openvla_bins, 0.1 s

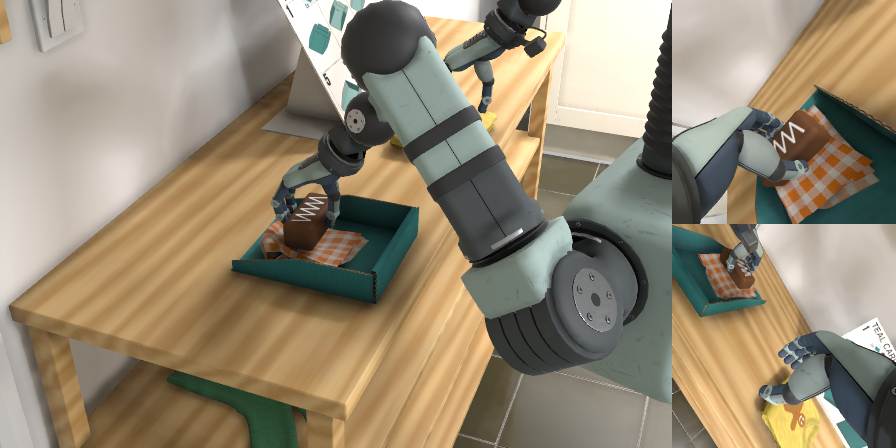R 195 -183 1323, 2 85 53, -99 -7 14, 46, tips 13 10 105, 18 69 105, 3 69 105, -10 69 102. L -36 -10 1230, 2 84 54, 93 18 -33, 42, tips 13 -12 104, 18 -67 105, 4 -66 105, -10 -66 102. Base. Camera 1502, -2 -85 -53

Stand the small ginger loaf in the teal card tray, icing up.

128 128 128 128 128 128 145 128 128 128 128 128 128 128 128 128 128 128 128 128 132 130 128 128 128 87 128 128 128 128 128 128 128 128 128 128 128 128 128 128 128
